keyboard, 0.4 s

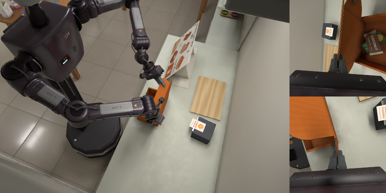R 52 1025 470, 17 96 24, 84 -1 -54, 2. L 98 951 654, 59 70 -39, -67 70 25, 2. Base. Camera 1996, -1 86 52, 100 1 0

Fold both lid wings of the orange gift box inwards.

R> a4 s10 x2 L> a8 f3 s8 k2 l7 z40
